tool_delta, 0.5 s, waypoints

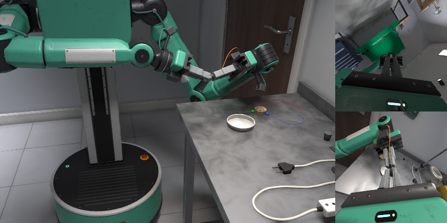R 110 376 890, 90 41 15, 38 -58 -72, 10. L 146 381 906, -84 10 -53, 31 -72 -62, 7. Camera 1369, 0 49 87, 100 0 0

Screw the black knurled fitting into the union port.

R499500500500500500491 L501500500500500609497
